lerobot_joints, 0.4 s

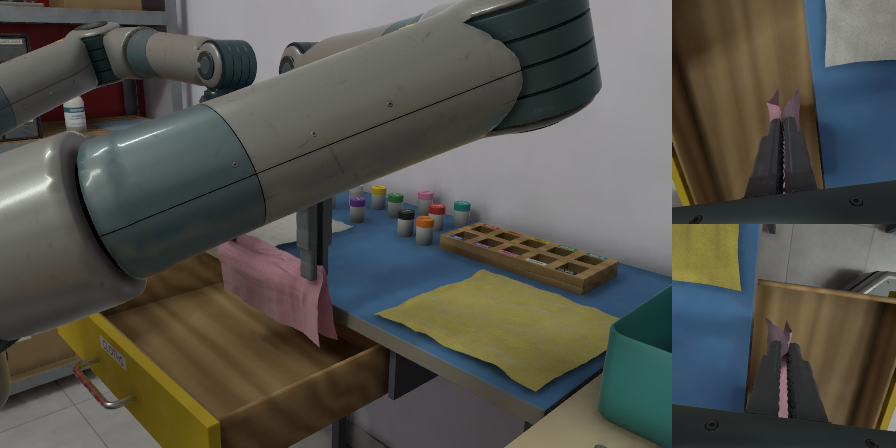R joints 113 31 -101 117 108 -83 -7, 502 -105 854, 0 0 -100, -100 0 0, 8. L joints 108 31 -95 117 106 -87 -5, 501 99 854, 0 0 -100, 100 1 0, 3. Torso joints 486. Base. Camera 32 -687 1155, 63 72 -30, 76 -65 1
{"right_j1.pos": 113.2, "right_j2.pos": 31.1, "right_j3.pos": -100.6, "right_j4.pos": 116.9, "right_j5.pos": 108.2, "right_j6.pos": -82.8, "right_j7.pos": -7.1, "right_grip.pos": 6, "left_j1.pos": 108.5, "left_j2.pos": 30.9, "left_j3.pos": -94.5, "left_j4.pos": 116.8, "left_j5.pos": 106.3, "left_j6.pos": -87.4, "left_j7.pos": -4.8, "left_grip.pos": 3, "t1.pos": 485.8, "forward.pos": 0.0, "left.pos": 0.0, "turn_left.pos": 0.0}

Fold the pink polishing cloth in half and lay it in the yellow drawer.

{"right_j1.pos": 109.3, "right_j2.pos": 31.0, "right_j3.pos": -104.2, "right_j4.pos": 120.7, "right_j5.pos": 102.2, "right_j6.pos": -78.4, "right_j7.pos": -4.1, "right_grip.pos": 4, "left_j1.pos": 104.0, "left_j2.pos": 31.2, "left_j3.pos": -97.4, "left_j4.pos": 120.6, "left_j5.pos": 100.3, "left_j6.pos": -83.8, "left_j7.pos": -1.7, "left_grip.pos": 5, "t1.pos": 484.9, "forward.pos": -0.2, "left.pos": 0.0, "turn_left.pos": 0.0}
